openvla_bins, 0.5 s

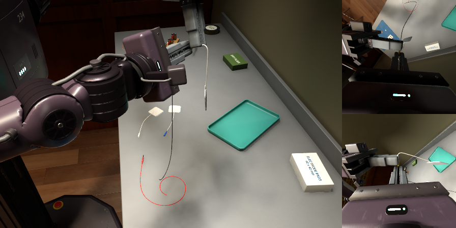R 24 -121 550, 57 -44 69, 30 90 32, 4. L 48 -133 532, 17 97 18, 62 -25 74, 4. Camera 636, -2 -78 -63

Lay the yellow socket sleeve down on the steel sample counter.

114 129 140 128 128 128 0 128 128 128 128 128 128 0
